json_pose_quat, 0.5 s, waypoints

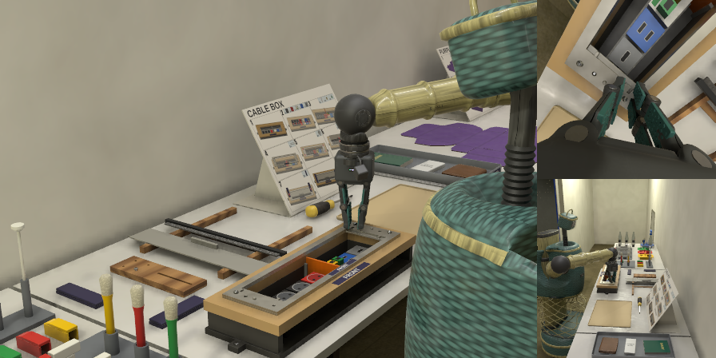R 553 -139 98, -1 -1 -100, 76 65 -1, 17. Base. Camera -621 964 698, 77 -57 -30, -60 -80 -2
{"arm": {"position": [0.553, -0.139, 0.098], "rotation": [0.003, -0.418, -0.908, 0.005], "gripper": 0.017}, "base": [0.000, 0.000, 0.000]}

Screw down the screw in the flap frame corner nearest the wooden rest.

{"arm": {"position": [0.550, -0.150, 0.100], "rotation": [0.003, 0.085, -0.996, 0.002]}, "base": [0.001, 0.000, -0.001]}
